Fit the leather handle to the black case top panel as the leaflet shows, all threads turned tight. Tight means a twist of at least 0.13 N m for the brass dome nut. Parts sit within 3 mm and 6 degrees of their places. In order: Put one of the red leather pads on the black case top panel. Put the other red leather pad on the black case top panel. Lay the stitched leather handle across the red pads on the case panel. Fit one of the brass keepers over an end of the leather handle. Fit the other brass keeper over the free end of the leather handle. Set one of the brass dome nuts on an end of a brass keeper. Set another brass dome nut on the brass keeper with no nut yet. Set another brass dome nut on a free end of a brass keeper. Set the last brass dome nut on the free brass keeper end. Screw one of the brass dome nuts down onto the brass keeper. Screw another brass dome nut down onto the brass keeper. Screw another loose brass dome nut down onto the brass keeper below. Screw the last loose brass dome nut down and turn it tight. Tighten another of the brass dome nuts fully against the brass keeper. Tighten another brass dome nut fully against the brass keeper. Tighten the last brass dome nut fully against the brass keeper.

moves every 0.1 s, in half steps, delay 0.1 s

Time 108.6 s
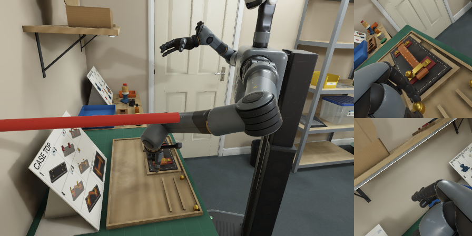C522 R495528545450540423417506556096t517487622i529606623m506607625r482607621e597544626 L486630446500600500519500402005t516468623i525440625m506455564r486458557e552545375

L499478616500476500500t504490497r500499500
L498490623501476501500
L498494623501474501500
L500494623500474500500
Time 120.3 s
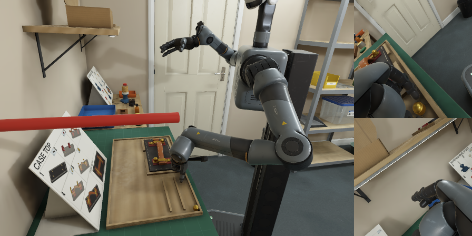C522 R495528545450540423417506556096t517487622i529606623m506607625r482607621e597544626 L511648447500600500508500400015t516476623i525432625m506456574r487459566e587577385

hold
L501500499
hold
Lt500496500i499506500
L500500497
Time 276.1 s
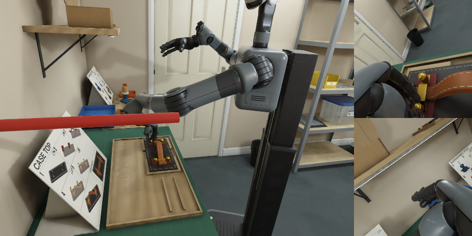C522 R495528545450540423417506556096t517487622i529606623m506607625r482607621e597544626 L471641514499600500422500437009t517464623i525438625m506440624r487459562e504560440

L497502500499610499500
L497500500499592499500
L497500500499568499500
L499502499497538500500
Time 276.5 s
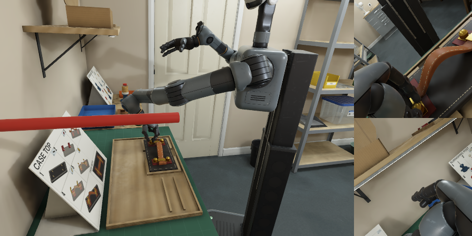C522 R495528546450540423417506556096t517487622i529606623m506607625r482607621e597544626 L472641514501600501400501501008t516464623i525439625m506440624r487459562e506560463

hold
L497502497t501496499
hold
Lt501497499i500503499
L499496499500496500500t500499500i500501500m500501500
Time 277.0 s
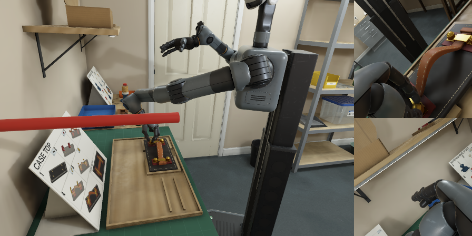C522 R495528545450540423417506556096t517487622i529606623m506607625r482607621e597544626 L472641514500600500400500506008t516464623i525439625m506440624r487459562e506560465

L499492499500490500500t500501500i500499500m500499500
L500496497500468500500t500502500i500498500m500499500e487494461
L500502497500444503500m500499500
L503504497500418503500
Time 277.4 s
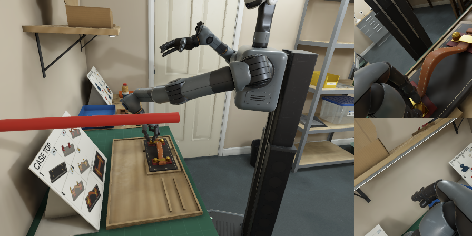C522 R495528546451540423417506556096t517487622i529606623m506607625r482607621e597544626 L471640514500600499401500489011t516465623i525438625m506439625r487459562e504559457

L503502497501396501500e495506378
L503500497503388500500
L503500497503388500500
L501500499501398501500e516486400
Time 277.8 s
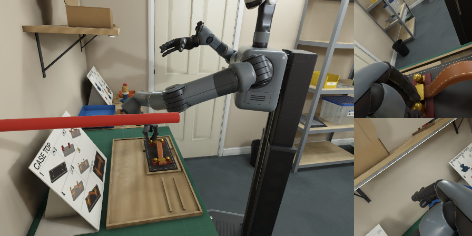C522 R495528545451540423417506556096t517487622i529606623m506607625r482607621e597544626 L471640514499600499437499423012t516466623i525437625m506439625r487459562e505560431

L501502499501406501500
L501502499501414501500m500501499
L503502500503424500500e524508451
L501502501501428501500i500501500e535540459
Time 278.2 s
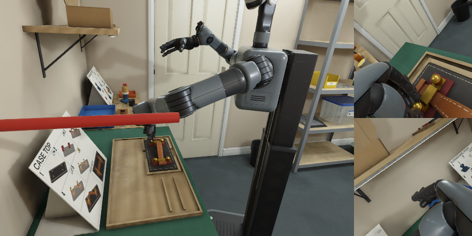C522 R495528545451540423417506556096t517487622i529606623m506607625r482607621e597544626 L471640513500600498500498400012t516466623i525437625m506439624r487459562e508557417

L503502503501428501500
L503500503503422503500i500501500
L503500503500406503500
L502500504499392504500
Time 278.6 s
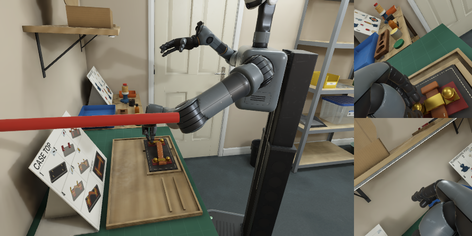C522 R495528545451540423417506556096t517487622i529606623m506607625r482607621e597544626 L472640514501600499555499416011t516466623i525437625m506439624r487459562e519573413

L500500503499386504500
L499500501499386504500
L497498503499386504500t500501500e529562592
L500498503499392504500
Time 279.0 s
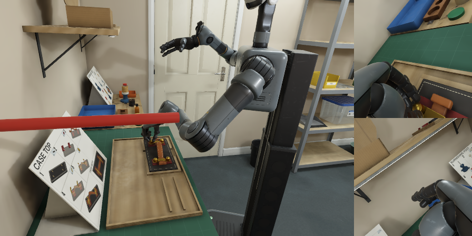C522 R495528545451540423417506556096t517487622i529606623m506607625r482607621e597544626 L472640514501600500599499486011t516466623i525438625m506439624r487459562e528590427

L500498503497412503500
L501500501496438502500m500499501r500500502e507514569
L501500501499466501500r500500503
Lt500501501r500500503
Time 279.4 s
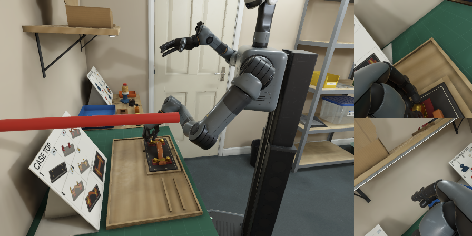C522 R495528546450540423417506556096t517487622i529606623m506607625r482607621e597544626 L472640514500600500590500543013t516467623i525438625m506439624r487459563e531594442

Lr500500502
hold
L500500500500502500500t501496500i500505500m500504500r500500501
L500504500500506500500t501494500i499506500m500505500
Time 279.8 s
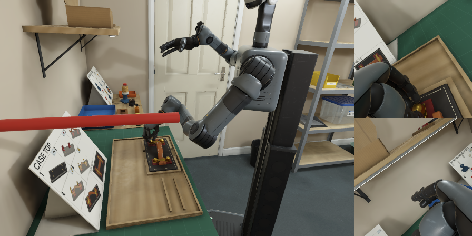C522 R495528545451540423417506556096t517487622i529606623m506607625r482607621e597544626 L472640514500600500590500544014t516468624i525438625m506438625r487459566e531595442

L500506500499516499500t500494500i499507500m500506500
L501506499499538499500t500497499i500503499m500501499
L501508499500562500500t501492497i500504498m500503498r500500499
L500508497500586497500r500500497e484468411
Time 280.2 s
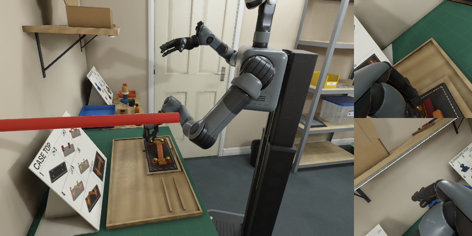C522 R495528545451540423417506556096t517487622i529606623m506607625r482607621e597544626 L472640514500600499597501525007t517465624i524442625m506441625r487459566e530593434

L501508496500604497500e474450402
L500508494500614497500r500500497e471436408
L500508494501614496500e466426428
L498508496501610496500e454414449
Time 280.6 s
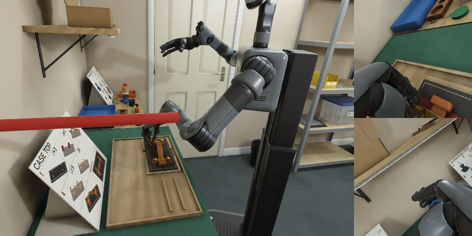C522 R495528545450540423417506556096t517487622i529606623m506607625r482607621e597544626 L472640514499600499586500448007t517465624i524442625m506441625r487459563e523579416

L498508496500602497500e443406477
L497508494500588497500
L497508494500574497500
L495508493500568497500
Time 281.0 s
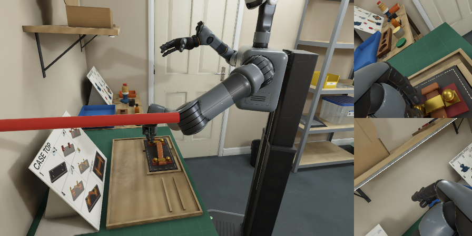C522 R495528545450540423417506556096t517487622i529606623m506607625r482607621e597544626 L472640514500600499530499405007t517465624i524442625m506441625r487459562e511560415

L494508495500566497500
L494508495499570499500t499493498
L494506497499580499500e492530553
L496506499500590497500
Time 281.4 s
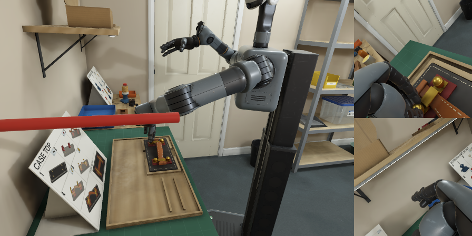C522 R496528545450540423417506556096t517487622i529606623m506607625r482607621e597544626 L472640514499600499478499403007t518464623i525441625m506441625r487459562e506557424

L496506499500600497500
L494506500500608497500t499492498i500505499m500505498r500499498
L494504500499614499500e491498633
L496504502500612500500t499491497i499507498m500507497r500499498
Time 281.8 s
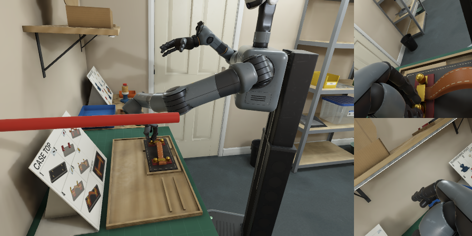C522 R495528545450540423417506556096t517487622i529606623m506607625r482607621e597544626 L472641514500600500416500445007t517464623i525441625m506440625r487459561e503560447

L496502502499592499500
L497502500499568499500
L497502500499538501500
hold
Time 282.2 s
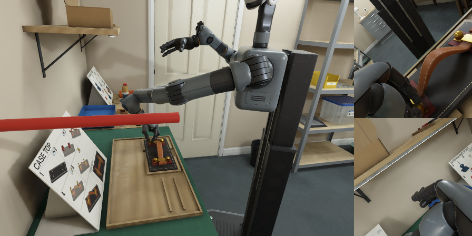C522 R495528545450540423417506556096t517487622i529606623m506607625r482607621e597544626 L472641514501600500400501504006t517463623i525442625m506440625r487458560e506560464

hold
Lt500489496m500508496r500500498
L497502500500500500500t500492497i500505498m500506497r500500499
L497498500500498500500t500497499i500502499m500502499
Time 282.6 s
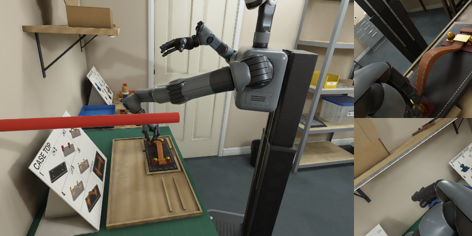C522 R495528545450540423417506556096t517487622i529606623m506607625r482607621e597544626 L472641514500600500400500506006t516463623i524442625m506440625r487458559e506560465

L499494501500490500500t500501500i500499500m500499500r500500501
L500496500500468500500t500502500i500499500m500499500e491492462
L501500499501442501500t500503500i500498500m500498500
L500504497500416503500t500504500i500497500m500497500
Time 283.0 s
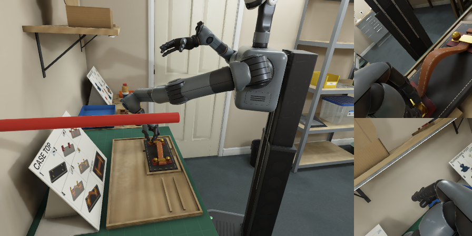C522 R495528546451540423417506556096t517487622i529606623m506607625r482607621e597544626 L471640514500600499401500489008t516464623i525441625m506439625r487458559e504559457

L500502497500398500500m500498500e497504380
L501500499501388501500i500498500
L503502497501388501500
L504502498503400500500e517486402
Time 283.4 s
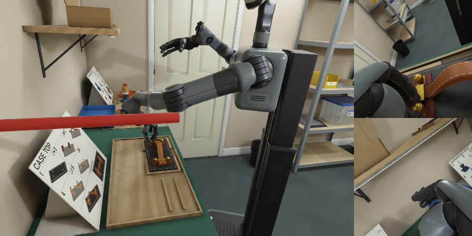C522 R495528545451540423417506556096t517487622i529606623m506607625r482607621e597544626 L471640514499600498437498422014t516467623i525437625m506437625r487458560e505559431

L503502500501410501500
L500502500500418503500
L500500500501426501500e522508450
L501500501503430503500i500501500
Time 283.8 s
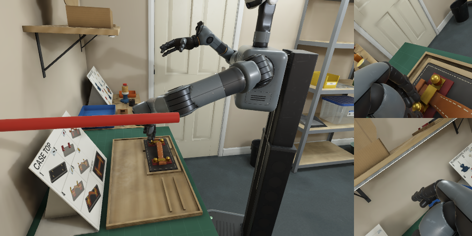C522 R495528545451540423417506556096t517487622i529606623m506607625r482607621e597544626 L471640514500600498499498400014t516467623i525437625m506437625r487458560e508556417

L504502501503430503500e543558466
L503500503501424501500i500501500
L503500503500408503500
L502500504499394504500
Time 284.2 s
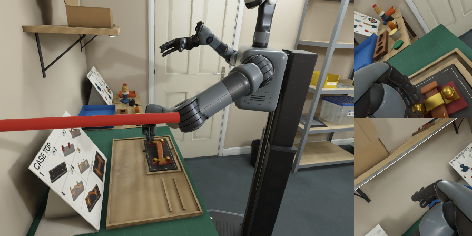C522 R495528545451540423417506556096t517487622i529606624m506607625r482607621e597544626 L472640514502600499553498415014t516467623i525438625m506437625r487458560e518572413

L500500503499388504500
L497500503499386504500i500499500r500500501e538578571
L497500503499384504500i500499500m500501500r500501504
L499498501497390503500i500500499r500501505
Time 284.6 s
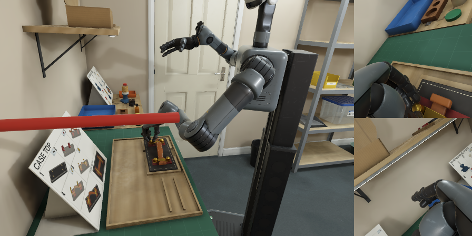C522 R495528545451540423417506556096t517487622i529606623m506607625r482607621e597544626 L472640514501600501599499484014t516468623i525437625m506437625r487458560e528589427

L501498501496410502500t501501501i500501500r500501505e513532591
L501498501496434502500
L500500500497464503500
L501500499r500500501
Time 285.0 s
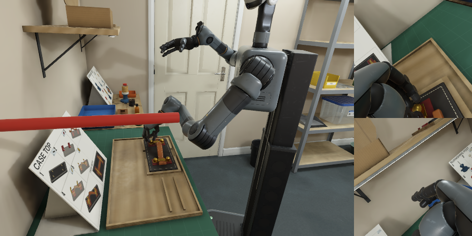C522 R495528546450540423417506556096t517487622i529606623m506607625r482607621e597544626 L472640514500600501590499543014t517469624i525438625m506438625r487459566e530594441

hold
hold
L500504500499506499500t500496500i500505500m500504500
L499508501499514499500t500494500i499506500m500506500
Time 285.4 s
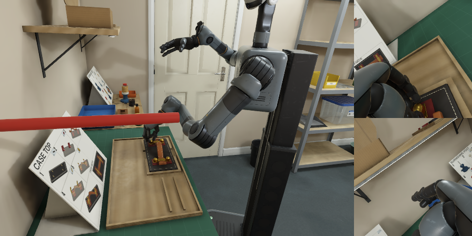C522 R495528545450540423417506556096t517487622i529606623m506607625r482607621e597544626 L472640514500600500590500544014t517468624i525438625m506438625r487459566e530594441

L499506499500532500500t500494500m500506500
L501504499501556499500t500498499i500503499m500501499
L503506497500582497500t501492497i500505498m500503498r500500499e483468416
L501506496500602497500r500500498
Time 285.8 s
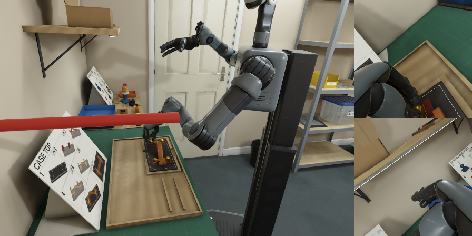C522 R495528545451540423417506556096t517487622i529606623m506607625r482607621e597544626 L472641514500600500599500513008t517466624i525442625m506441625r487459566e528591429

L501506496500612497500r500500497
L501506496500614497500r500500497e466428425
L500506494500610497500
L500506494501604496500
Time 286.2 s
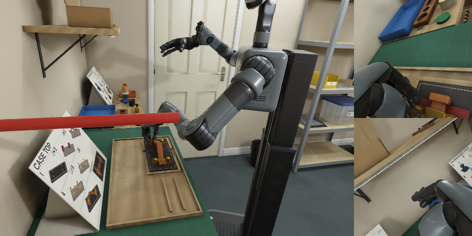C522 R495528545450540423417506556096t517487622i529606624m506607625r482607621e597544626 L472641514499600499576499435007t517465624i524442625m506442625r487459563e520575414

L498506496501592496500e440402497
L497506494500578497500
L495506493500568497500
L495506493500566497500
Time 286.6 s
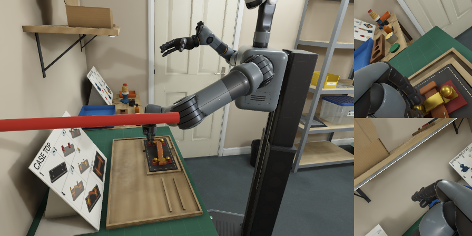C522 R495528545450540423417506556096t517487622i529606623m506607625r482607621e597544626 L472641514500600499520499402007t518465623i525442625m506442625r487459563e508556416

L496506496499568499500
L496506496499576499500t499494498r500500499e491524548
L497504497500588497500
L496504499500598497500
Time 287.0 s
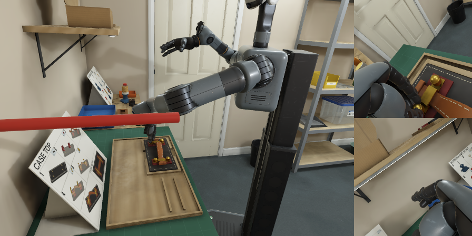C522 R496528545450540423417506556096t517487622i529606623m506607625r482607621e597544626 L472641514499600499465499406007t518464623i525441625m506441625r487459562e505558427

L496504499500608497500
L496504499500614497500
L496502502499612499500e501494637
L497502500499596499500
